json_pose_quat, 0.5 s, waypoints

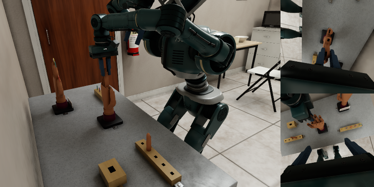R 294 -87 368, 43 -1 -90, -2 -100 0, 110. L 462 -20 255, 0 0 -100, 100 1 0, 17. Base. Camera 740 773 510, -45 -80 -40, -87 50 -3
{"right": {"position": [0.294, -0.087, 0.368], "rotation": [0.001, 0.976, -0.008, 0.219], "gripper": 0.110}, "left": {"position": [0.462, -0.020, 0.255], "rotation": [0.001, -0.702, -0.712, 0.001], "gripper": 0.017}, "base": [0.000, 0.000, 0.000]}

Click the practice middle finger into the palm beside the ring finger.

{"right": {"position": [0.294, -0.087, 0.367], "rotation": [0.001, 0.976, -0.007, 0.216]}, "left": {"position": [0.462, -0.020, 0.257], "rotation": [-0.001, -0.703, -0.711, 0.000], "gripper": 0.036}}
